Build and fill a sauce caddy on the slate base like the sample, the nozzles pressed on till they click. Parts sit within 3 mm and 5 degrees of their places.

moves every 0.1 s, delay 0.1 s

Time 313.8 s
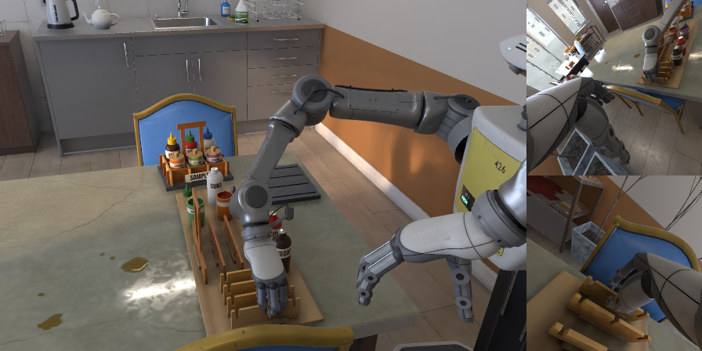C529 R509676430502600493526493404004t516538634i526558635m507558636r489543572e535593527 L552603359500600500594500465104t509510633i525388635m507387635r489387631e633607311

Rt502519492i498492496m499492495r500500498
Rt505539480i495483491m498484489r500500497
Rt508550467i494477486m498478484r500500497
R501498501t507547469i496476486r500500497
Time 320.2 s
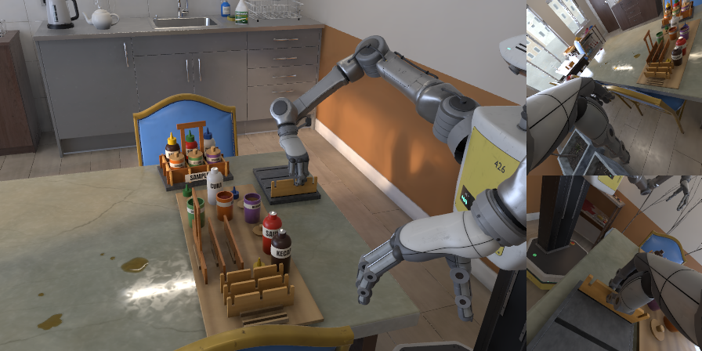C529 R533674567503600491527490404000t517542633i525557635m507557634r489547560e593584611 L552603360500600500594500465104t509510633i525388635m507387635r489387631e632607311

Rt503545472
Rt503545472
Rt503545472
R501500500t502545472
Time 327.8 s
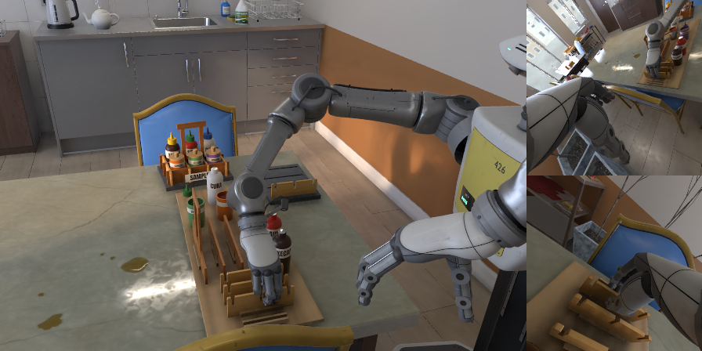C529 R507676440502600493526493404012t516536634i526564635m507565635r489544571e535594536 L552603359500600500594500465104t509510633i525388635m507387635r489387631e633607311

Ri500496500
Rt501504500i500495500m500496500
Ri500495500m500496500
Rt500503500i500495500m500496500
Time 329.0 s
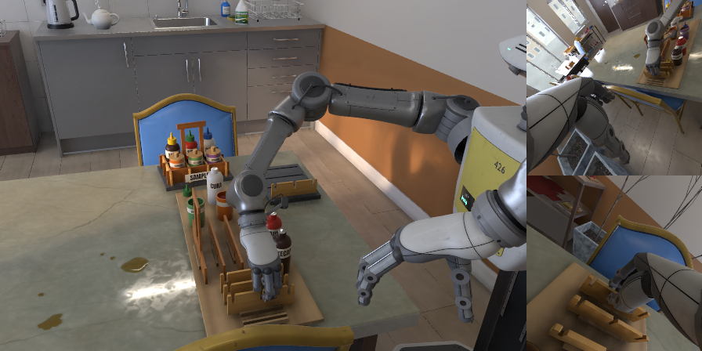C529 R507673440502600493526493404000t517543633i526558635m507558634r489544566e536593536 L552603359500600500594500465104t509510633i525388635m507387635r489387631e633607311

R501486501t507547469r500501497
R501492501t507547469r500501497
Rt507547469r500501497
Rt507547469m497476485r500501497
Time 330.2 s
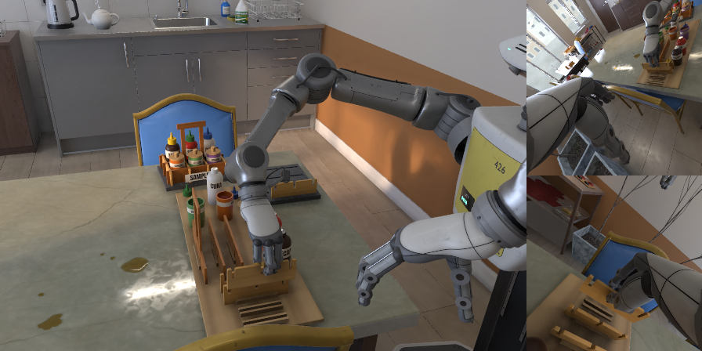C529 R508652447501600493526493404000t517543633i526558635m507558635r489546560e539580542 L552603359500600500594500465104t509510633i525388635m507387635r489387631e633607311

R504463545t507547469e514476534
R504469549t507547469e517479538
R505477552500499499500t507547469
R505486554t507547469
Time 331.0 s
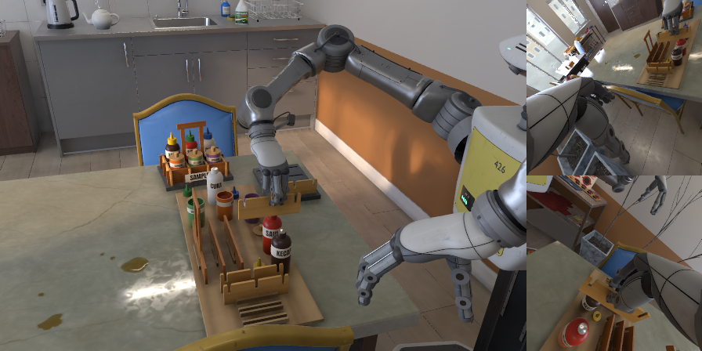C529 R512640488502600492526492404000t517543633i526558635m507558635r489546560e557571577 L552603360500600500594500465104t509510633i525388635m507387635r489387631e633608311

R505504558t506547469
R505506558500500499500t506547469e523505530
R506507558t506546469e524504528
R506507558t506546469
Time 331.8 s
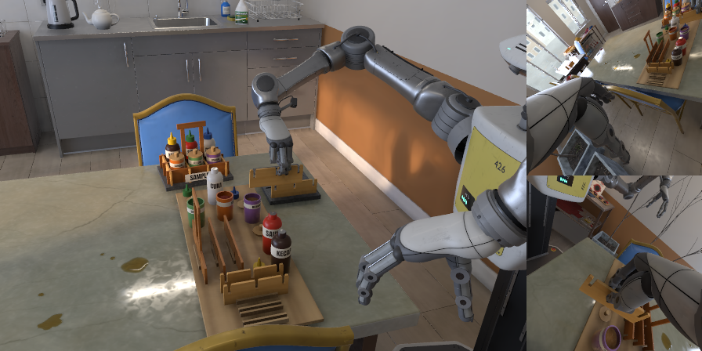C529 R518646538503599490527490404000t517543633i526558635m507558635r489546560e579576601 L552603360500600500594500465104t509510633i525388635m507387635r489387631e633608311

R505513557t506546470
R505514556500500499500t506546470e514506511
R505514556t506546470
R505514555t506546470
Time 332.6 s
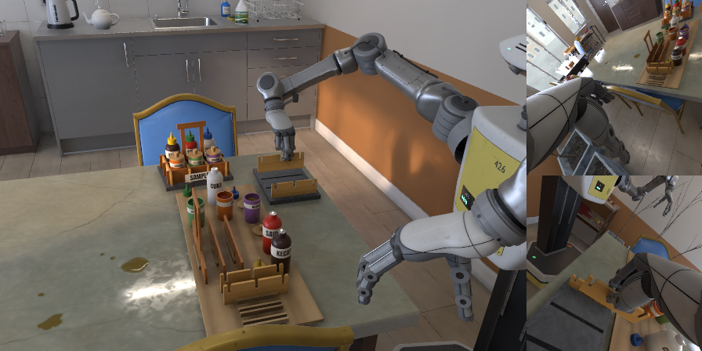C529 R523658581503599489526489404000t517543633i526558635m507558635r489546560e591583609 L552603360500600500594500465104t509510633i525388635m507387635r489387631e632608311

R505525548t506546470e493512499
R504525539t506546470
R503524527t506546470
R502521516t506546470
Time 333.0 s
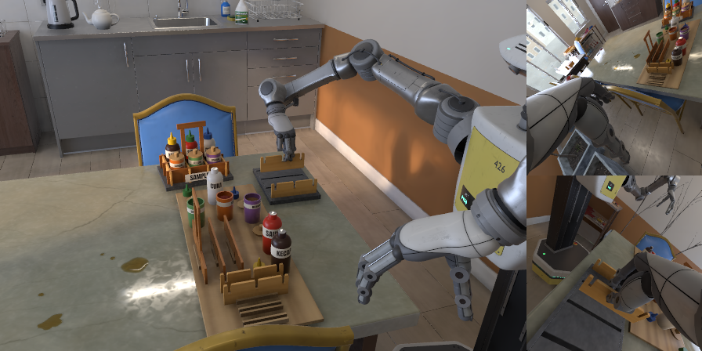C529 R525668597505599488526488404000t517543633i526558635m507558635r489546560e588588609 L552603360500600500594500465104t509510633i525388635m507387635r489387631e632608311

R501517508t506546470
R501510503t506546470
R501504500t506546470
Rt505546471
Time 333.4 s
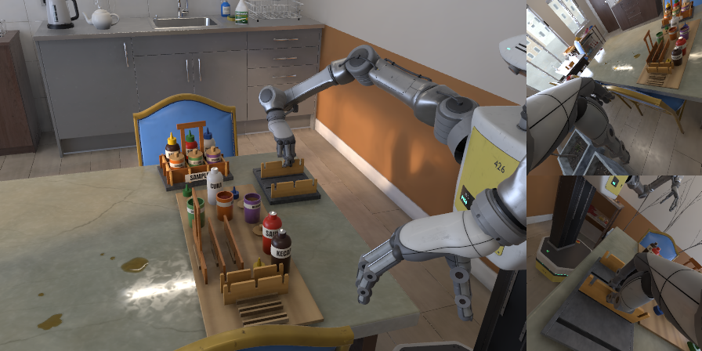C529 R525673599505599489526488404000t517543633i526558635m507558635r489546560e587591609 L552603360500600500594500465104t509510633i525388635m507387635r489387631e632608311

Rt505546471
Rt505546471
Rt505546471
Rt505546471
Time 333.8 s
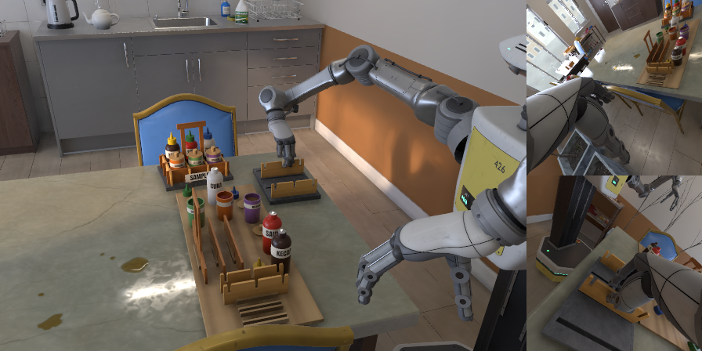C529 R525673599504599489526489404000t517543633i526558635m507558635r489546560e587591609 L552603360500600500594500465104t509510633i525388635m507387635r489387631e632608311

R501499498t505546471
Rt505546471
Rt505546471
Rt505546471
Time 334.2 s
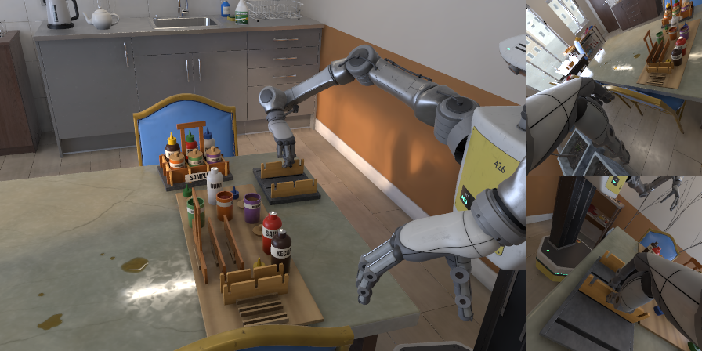C529 R525674599504599489526489404000t517543633i526558635m507558635r489546560e587591609 L552603360500600500594500465104t509510633i525388635m507387635r489387631e632607311

Rt505546471
Rt505546471
R501500500499500501500t505546471
R501501500t505546471
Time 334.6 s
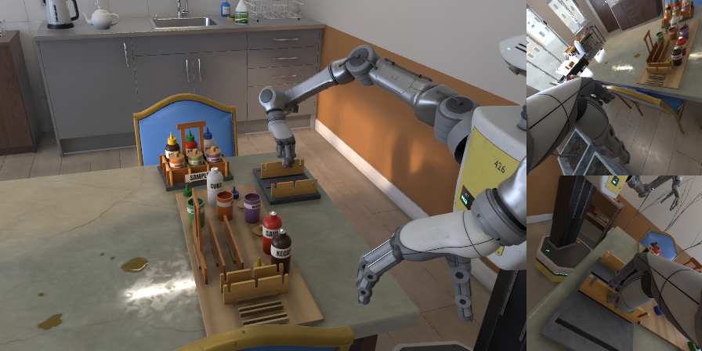C529 R525674599504599489526488404000t517543633i526558635m507558635r489546560e587591609 L552603360500600500594500465104t509510633i525388635m507387635r489387631e632607311

R501502500t505546471
R501503499500499500500t505546471
R501503499t505546471
R501503500t505546471
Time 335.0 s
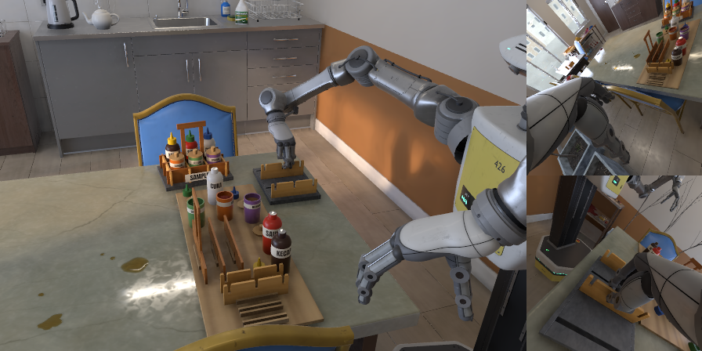C529 R525675599504599488527488404000t517543633i526558635m507558635r489546560e586592609 L552603360500600500594500465104t509510633i525388635m507387635r489387631e632608311

R501503500t505546471
R501503500t505546471
Rt505545471
R501499500t505545471
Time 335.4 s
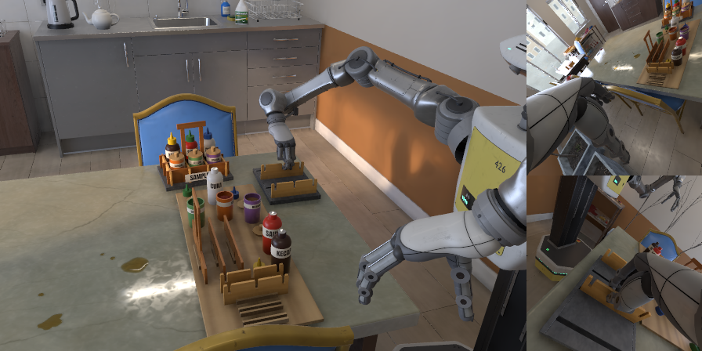C529 R525676599504599488527488404000t517543633i526558635m507558634r489546560e586592609 L552603360500600500594500465104t509510633i525388635m507387635r489387631e632607311

Rt505545471
Rt505546471
Rt505545471
Rt505545471
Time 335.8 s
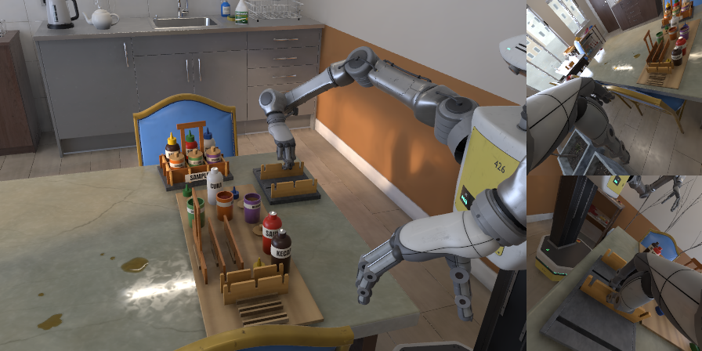C529 R525676599504599488527488405000t517543633i526558635m507558634r489546560e586592609 L552603360500600500594500465104t509510633i525388635m507387635r489387631e632607311

Rt505545471
Rt504545471
R502499500t504545472
R503499500t504545472
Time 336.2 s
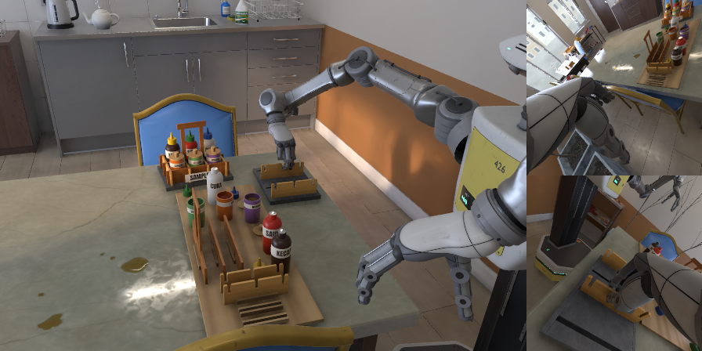C529 R526676599504599489527488404000t517543633i526558635m507558634r489546560e587592609 L552603360500600500594500465104t509510633i525388635m507387635r489387631e632607311

R502500500t504545472
R501501499501500498500t504545471
R500502499501500497500t504545472
Rt504545472
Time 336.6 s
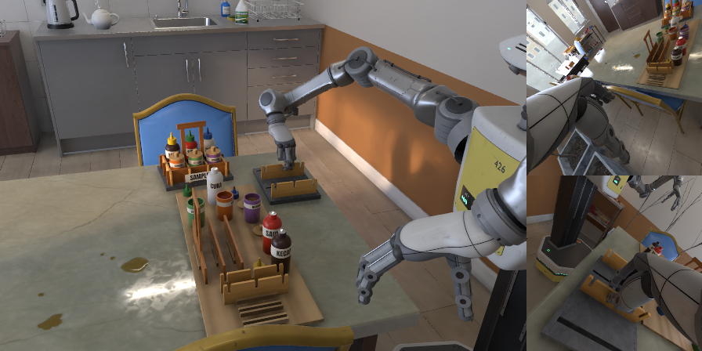C529 R526676599506599489527488404000t517543633i525558635m507558634r489546560e586593609 L552603360500600500594500465104t509510633i525388635m507387635r489387631e633607311

R500501500501500499500t504545472
Rt504545472
Rt504545472
Rt504545472
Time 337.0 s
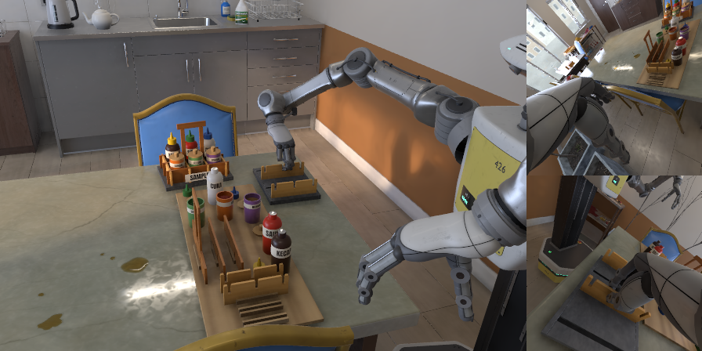C529 R526676599507599490527488404000t517543633i526558635m507558634r489546560e585593608 L552603360500600500594500465104t509510633i525388635m507387635r489387631e632608311

R501499500t504545472
Rt504545472
Rt504545472
Rt504545472
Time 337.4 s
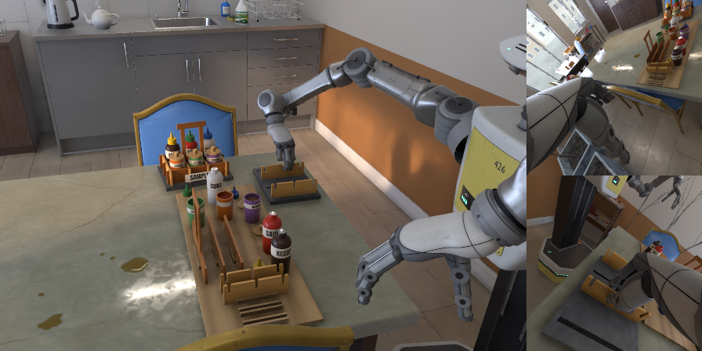C529 R526676599507599490527488404000t517543633i526558635m507558634r489546560e585593608 L552603360500600500594500465104t509510633i525388635m507387635r489387631e632607311

Rt502536481i495479489m498481488
Rt500513495i498492497m499493497
Rt500499500i500501500m501500500
Rm500501500
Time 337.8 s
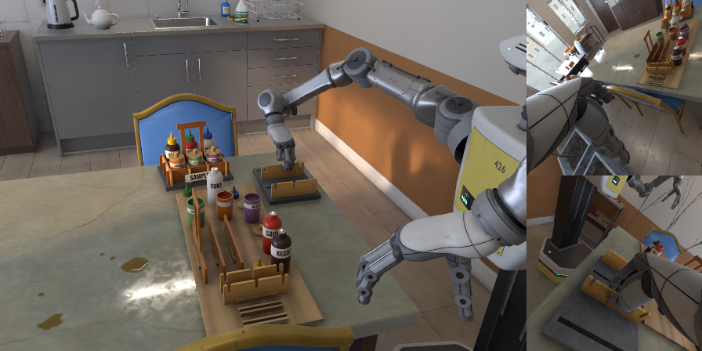C529 R526676599507599490527488404002t517541633i525559635m507558635r489546560e585593608 L552603360500600500594500465104t509510633i525388635m507387635r489387631e632607311

Ri500501500
Rt500500499i500501500m500501500
Rt500498500i500503500m500503500
Rt499495500i500506500m500506500r500499503
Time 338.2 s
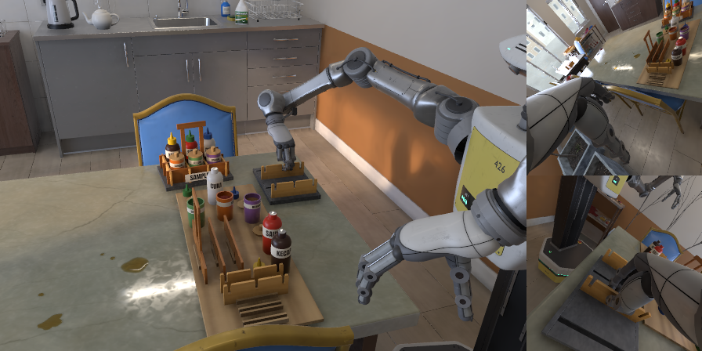C529 R526676599507599490527488404006t517539633i526561636m507561635r489546560e585593608 L552603360500600500594500465104t509510633i525388635m507387635r489387631e632607311

Rr500499506
Rt499497501i500503500r500499507
R501498500r500499506
R501492499r500499505
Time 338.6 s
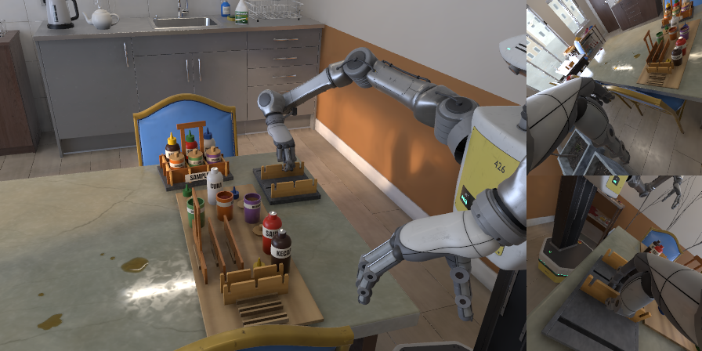C529 R526676599507599490527488404015t516535634i526566635m507566635r489545568e585593608 L552603360500600500594500465104t509510633i525388635m507387635r489387631e632607311

R501484499r500499504
R501475496
R500470492
R499471481
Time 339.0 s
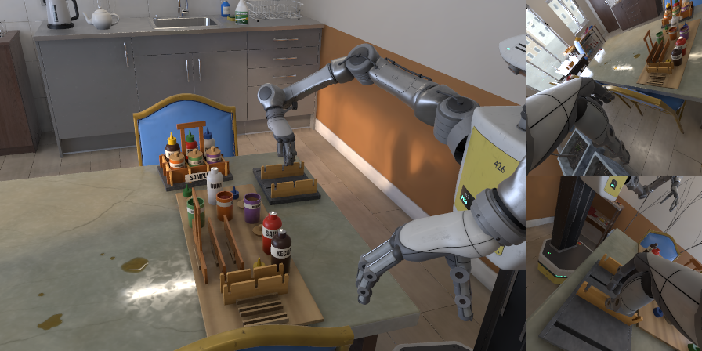C529 R525667597507599490527489404015t516535634i526566635m507566635r489544571e588589609 L552603360500600500594500465104t509510633i525388635m507387635r489387631e632607311

R497477467
R496482455500500501500
R496484448
R496487445e493489493
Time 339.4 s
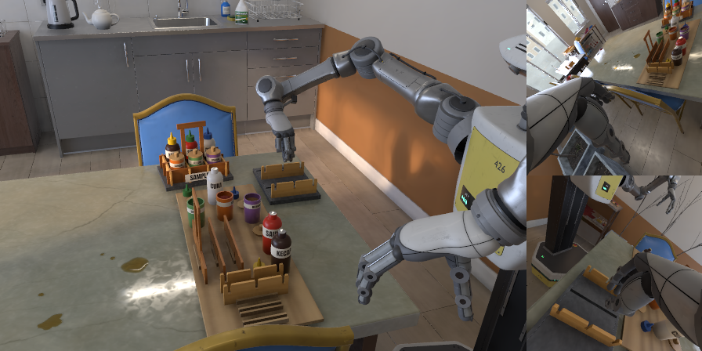C529 R523659578506599491527490404015t516535634i526566635m507566635r489544571e589584608 L552603360500600500594500465104t509510633i525388635m507387635r489387631e632607311

R495489443
R495491443500500501500
R495492443
R495491443
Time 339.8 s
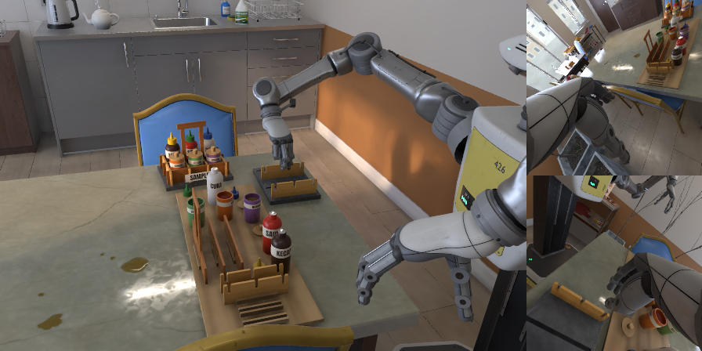C529 R519655554505600492527491404015t516535634i526566635m507566635r489544571e584581605 L552603360500600500594500465104t509510633i525388635m507387635r489387631e632607311

R495492444
R495492443e478494482
R495492443499500501500
R495492443500500501500
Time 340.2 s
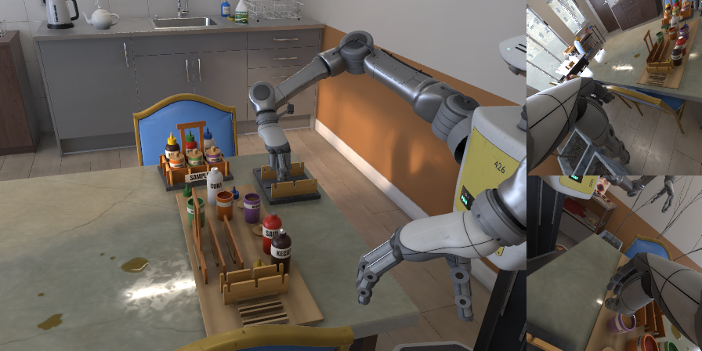C529 R516652531505600492527491404015t516535634i526566635m507566635r489544571e575578598 L552603360500600500594500465104t509510633i525388635m507387635r489387631e632607311

R495492444
R495492443
R495493443499501501500
R495496444e474495468
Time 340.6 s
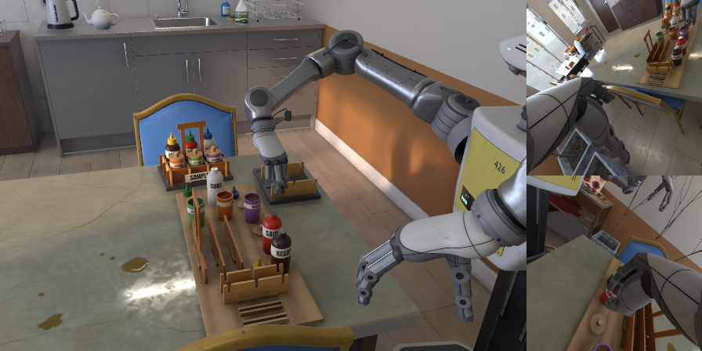C529 R512649507504600492527491404015t516535634i526566635m507566635r489544571e564577588 L552603360500600500594500465104t509510633i525388635m507387635r489387631e633607311

R495498443500500502500e473497465
R495499443e473499462
R495500443
R495501444
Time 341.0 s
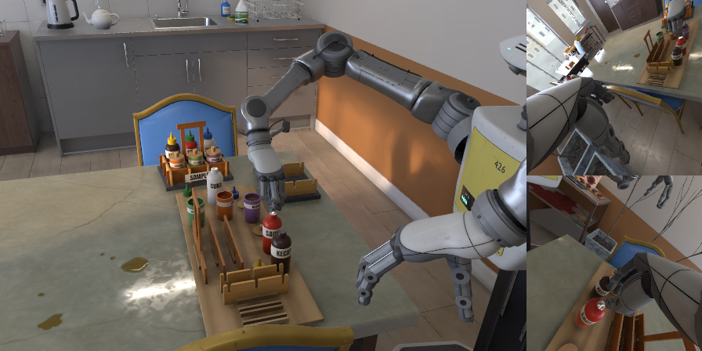C529 R510649486503600493527492404015t516535634i526566635m507566635r489544571e553575573 L552603360500600500594500465104t509510633i525388635m507387635r489387631e633608311

R494504444
R495511445
R495519448500501502500
R495528454
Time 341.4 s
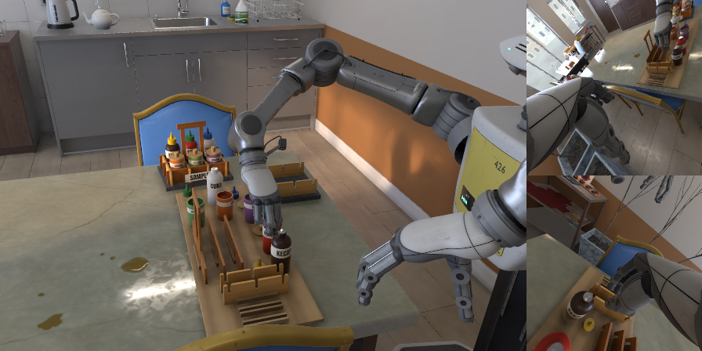C529 R506653463503600493527493404015t516535634i526566635m507566635r489544571e543578556 L552603359500600500594500465104t509510633i525388635m507387635r489387631e633607311

R496532461
R498531472
R499527483
R499521492
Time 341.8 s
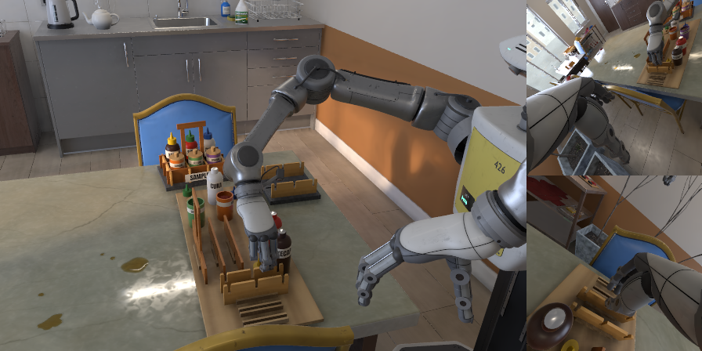C529 R504665450502600494526493404015t516535634i526566635m507566635r489544571e538587544 L552603359500600500594500465104t509510633i525388635m507387635r489387631e633607311

R500515497
R501507499
hold
hold
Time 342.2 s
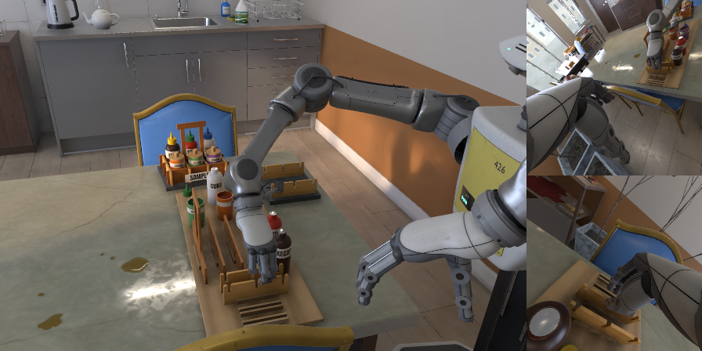C529 R504670449502600493526493404015t516535634i526566635m507566635r489544571e537590543 L552603359500600500594500465104t509510633i525388635m507387635r489387631e633607311

hold
hold
hold
R500500502
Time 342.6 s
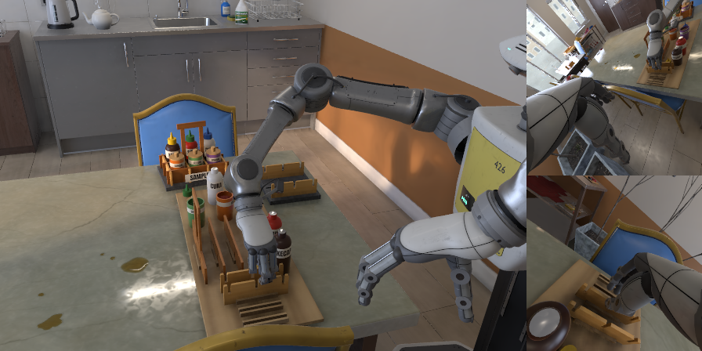C529 R504670449502600493526493404015t516535634i526566635m507566635r489544571e537590543 L552603359500600500594500465104t509510633i525388635m507387635r489387631e633607311

R500500503
hold
hold
hold
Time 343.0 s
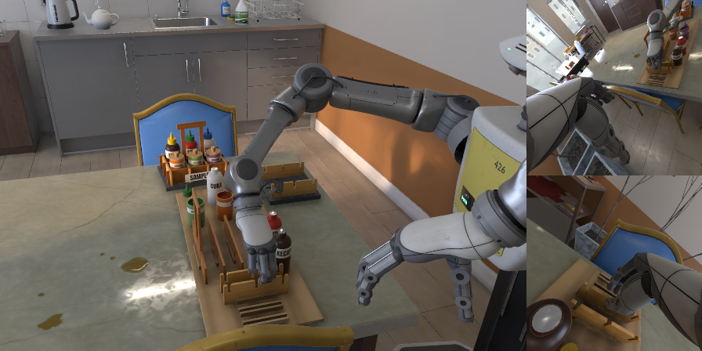C529 R504670450502600493526493404015t516535634i526566635m507566635r489544571e537590543 L552603360500600500594500465104t509510633i525388635m507387635r489387631e633607311

R501505501
R501510501
R501512501
R501510501
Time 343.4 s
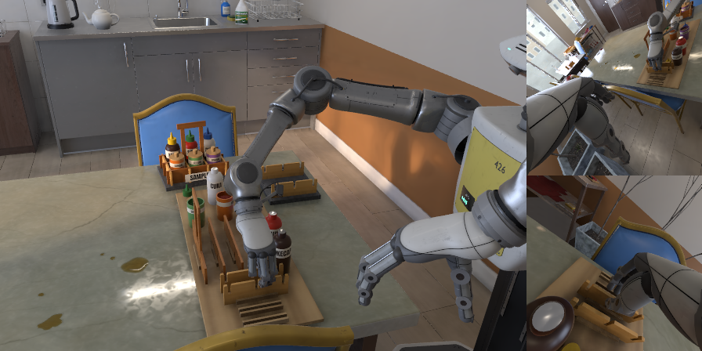C529 R504673450502600493526493404015t516535634i526566635m507566635r489544571e537592543 L552603359500600500594500465104t509510633i525388635m507387635r489387631e633607311

R501508501
R501505501
hold
hold
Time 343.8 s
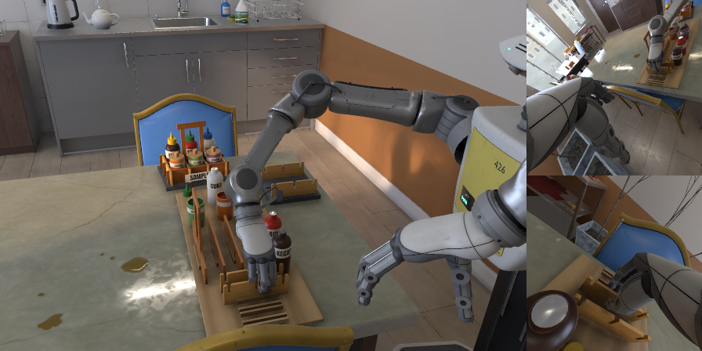C529 R504676450502600493526493404015t516535634i526566635m507566635r489544571e537594543 L552603359500600500594500465104t509510633i525388635m507387635r489387631e633607311

hold
Rt501504500i500496500m500497500
Rt501505500i500495500m500496500
Rt501505500i500495500m500496500
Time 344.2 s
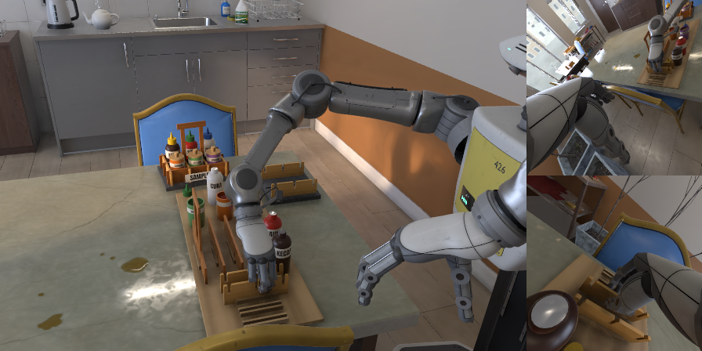C529 R504676450502600493526493404009t516538634i526563636m507564635r489544571e537594543 L552603359500600500594500465104t509510633i525388635m507387635r489387631e633607311

Rt501504500i500494500m500495500
Rt501504500i500494500m500496500
Rt500499500i500499499m500495500
R501500501t500502499i499497499m500499500
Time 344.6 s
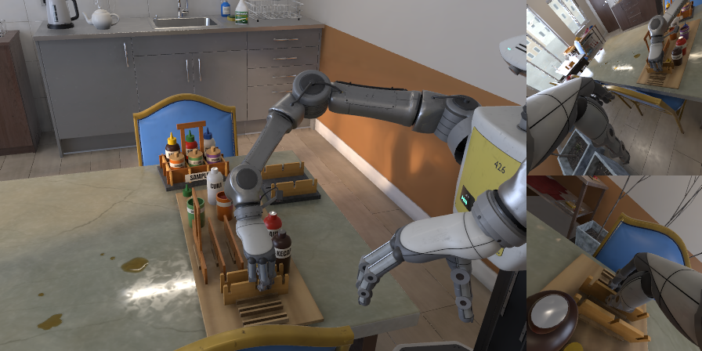C529 R504676450502600493526493404004t517539635i526559636m507559636r489544571e537594543 L552603359500600500594500465104t509510633i525388635m507387635r489387631e633607311

Rt503523491i497489495m499492495r500500499
Rt506542478i495479491m498483490r500500497
Rt508552465i493473485m498476484
R501496501t508550466i493472485r500500497
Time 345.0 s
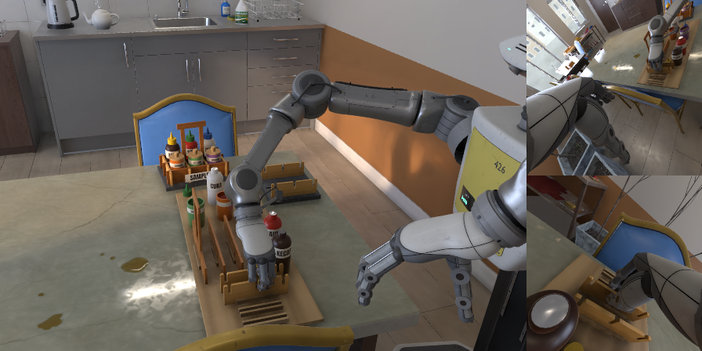C529 R504676450502600493526493404000t517543634i526558636m507558635r489544568e537594543 L552603359500600500594500465104t509510633i525388635m507387635r489387631e633607311

R501491501t508549467m497476484r500500497
R501487501t507549467r500500497
R501484501t507548467r500500497
R501486501t507548467r500501497
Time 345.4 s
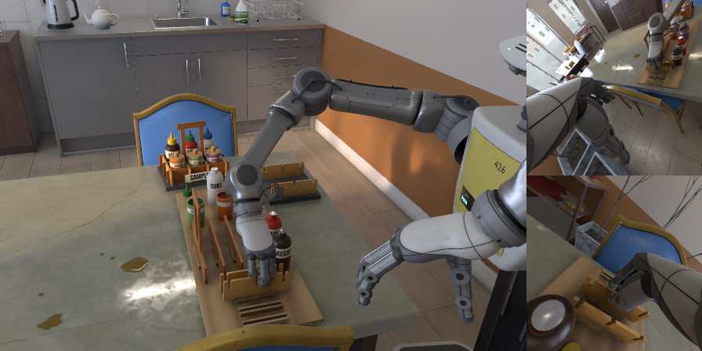C529 R504672450502600493526493404000t517543633i526558636m507558635r489544565e537591543 L552603359500600500594500465104t509510633i525388635m507387635r489387631e633607311

Rt507548467r500501497
Rt507548468i492471484r500501497
Rt507548468
Rt507548468r500501498
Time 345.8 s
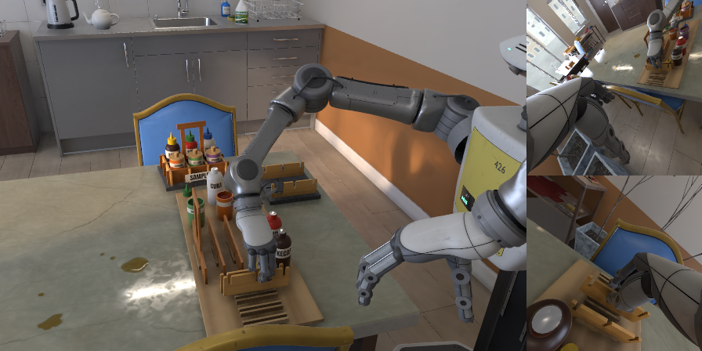C529 R504670450502600493526493404000t517543633i526558636m507558635r489545561e537590543 L552603359500600500594500465104t509510633i525388635m507387635r489387631e633607311

R501495501t507548468
R501488501t507548468r500501499
R502478504t507548468
R503469510t507548468
